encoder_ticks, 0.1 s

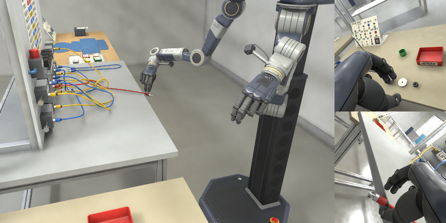R joints 40 32 19 48 47 -101 -117, 468 -382 864, 29 28 -91, 43 81 39, 32, tips 15 24 124, 23 70 126, 6 71 125, -10 41 66, -22 39 60. L joints 43 22 8 120 20 -94 -1, 412 452 1103, 32 -8 -94, -78 -60 -21, 27, tips 15 -26 124, 23 -68 125, 6 -68 126, -10 -41 66, -22 -39 60. Torso joints 691. Base. Camera 842 1095 1492, -28 -85 -45, -95 31 1
2500,2417,2260,2593,2580,902,720,32,15,24,124,23,70,126,6,71,125,-10,41,66,-22,39,60,2542,2294,2143,3409,2278,975,2038,27,15,-26,124,23,-68,125,6,-68,126,-10,-41,66,-22,-39,60,691,0,0,2048

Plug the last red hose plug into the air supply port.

2498,2415,2260,2598,2580,903,722,32,15,23,124,23,70,126,6,71,125,-10,41,66,-21,40,59,2541,2294,2143,3409,2278,975,2038,27,15,-26,124,23,-68,125,6,-68,126,-10,-41,66,-22,-39,60,691,0,0,2048
